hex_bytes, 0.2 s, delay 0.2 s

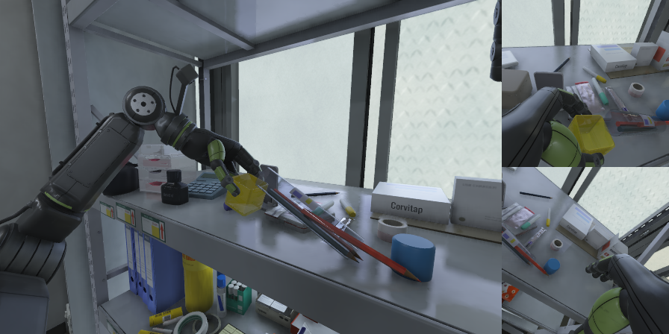R 162 -55 129, 0 100 0, 62 0 79, 96, tips 15 -12 123, 21 106 124, 4 106 125, -13 107 122, -28 104 102. L -7 88 397, 53 75 -41, -61 0 -79, 49, tips 15 -12 124, 24 -76 125, 6 -76 125, -10 -43 56, -22 -42 51. Camera 1496, 0 14 99, 100 0 0

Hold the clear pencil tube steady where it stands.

8008008008008008000008008008008008008008008008008008008008008008008008008008029C9805A3D800800800800800800800800800800800800800800800
